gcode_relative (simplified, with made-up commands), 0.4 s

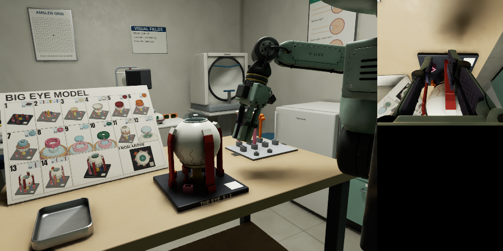R 549 97 116, -5 33 -94, -99 -17 -1, 26. Base. Camera -59 412 282, 95 -25 -20, -26 -96 -4

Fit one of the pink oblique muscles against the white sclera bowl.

G91 G1 X80.1 Y-71.7 Z48.7 A-1.1 B0.1 C-0.4 S25.1
